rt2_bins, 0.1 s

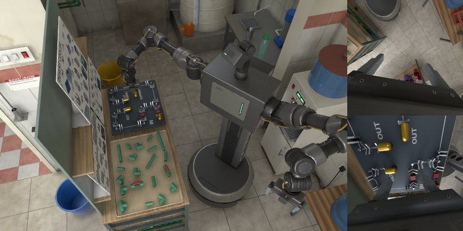R 255 -623 146, 5 8 -100, -85 52 0, 72. L 419 446 400, 0 0 -100, 0 100 0, 110. Camera 974 367 1549, -44 -39 -81, -63 78 -3

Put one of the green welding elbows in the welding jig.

0 140 142 128 126 129 131 88 128 128 128 128 128 128 0
